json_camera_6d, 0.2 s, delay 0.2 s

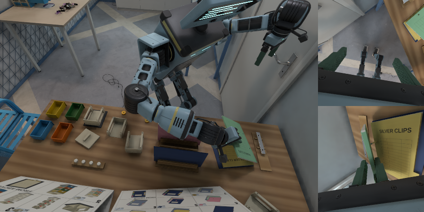R 339 158 742, 76 28 59, -63 53 57, 19. L 502 -227 798, -2 63 78, -79 47 -40, 110. Base. Camera 1583, 2 -63 -78
{"right": {"position": [0.339, 0.158, 0.742], "rotation": [0.152, 0.803, -0.577, -0.635, 0.527, 0.565], "gripper": 0.019}, "left": {"position": [0.502, -0.227, 0.798], "rotation": [0.615, 0.619, -0.488, -0.788, 0.469, -0.398], "gripper": 0.110}, "base": [0.000, 0.000, 0.000]}

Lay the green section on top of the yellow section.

{"right": {"position": [0.338, 0.160, 0.743], "rotation": [0.153, 0.802, -0.577, -0.635, 0.527, 0.565], "gripper": 0.040}, "left": {"position": [0.502, -0.227, 0.798], "rotation": [0.615, 0.619, -0.488, -0.788, 0.469, -0.398], "gripper": 0.110}, "base": [0.000, 0.000, 0.000]}
